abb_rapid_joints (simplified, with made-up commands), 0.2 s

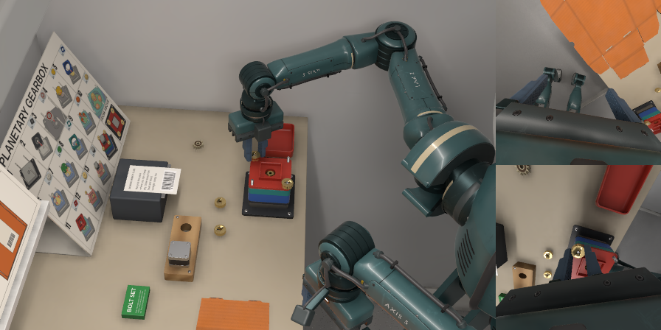R joints 76 118 -81 107 -84 85 86, 214 -589 97, 0 0 -100, -99 13 0, 23. L joints 113 1 -88 79 112 -96 79, 410 -73 246, 0 0 -100, 0 -100 0, 110. Torso joints 319. Base. Camera 877 372 1268, -39 -58 -72, -84 54 2
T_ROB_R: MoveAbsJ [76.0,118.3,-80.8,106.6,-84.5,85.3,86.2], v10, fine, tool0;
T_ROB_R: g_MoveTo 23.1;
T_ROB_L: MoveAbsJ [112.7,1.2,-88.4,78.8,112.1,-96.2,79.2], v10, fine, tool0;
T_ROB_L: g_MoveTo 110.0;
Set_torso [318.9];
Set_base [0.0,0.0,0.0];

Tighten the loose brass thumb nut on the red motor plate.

T_ROB_R: MoveAbsJ [74.2,118.2,-79.7,106.4,-84.0,84.7,114.7], v40, fine, tool0;
T_ROB_R: g_MoveTo 13.1;
T_ROB_L: MoveAbsJ [112.8,1.1,-88.4,78.7,112.1,-96.3,79.2], v10, fine, tool0;
Set_base [0.0,-0.1,0.0];
